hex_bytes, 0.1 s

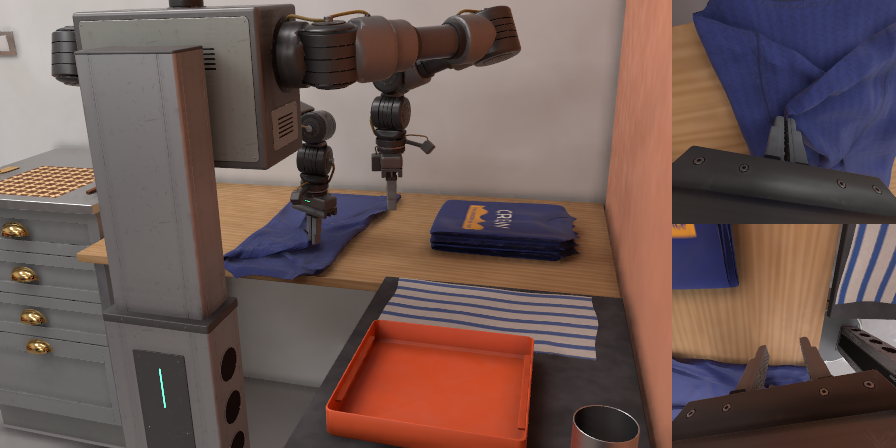R 113 467 1484, 0 100 1, -5 1 -100, 44. L -77 587 1578, -6 100 4, -74 -7 67, 3. Base. Camera 628, -1 33 94, 100 4 0

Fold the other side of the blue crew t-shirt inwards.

80080080080080080099E8007EB826800800800FFF800800800
